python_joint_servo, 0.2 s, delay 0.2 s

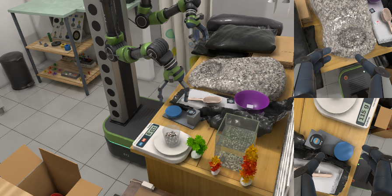R joints 20 -7 121 15 -77 135, 457 -361 798, 5 -25 -97, -93 -36 5, 94, tips 0 -56 146, 12 55 147, -12 55 147. L joints 4 -18 136 51 -101 70, 412 129 861, 52 -19 -83, -35 -94 0, 60, tips 0 39 146, 12 -37 146, -12 -38 147. Torso joints 548. Base. Camera 880 -1224 1504, -44 68 -58, 87 48 -10
right.servo_j([0.350, -0.126, 2.114, 0.262, -1.346, 2.355])
right.gripper.move(0.094)
right.move_thumb(0.000, -0.056, 0.146)
right.move_index(0.012, 0.055, 0.147)
right.move_middle(-0.012, 0.055, 0.147)
left.servo_j([0.075, -0.320, 2.370, 0.885, -1.758, 1.228])
left.gripper.move(0.060)
left.move_thumb(0.000, 0.039, 0.146)
left.move_index(0.012, -0.037, 0.146)
left.move_middle(-0.012, -0.038, 0.147)
torso.move(0.548)
base.move(0.000, 0.000, 0.000)

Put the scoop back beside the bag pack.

right.servo_j([0.369, -0.134, 2.120, 0.292, -1.336, 2.458])
left.move_index(0.012, -0.038, 0.146)
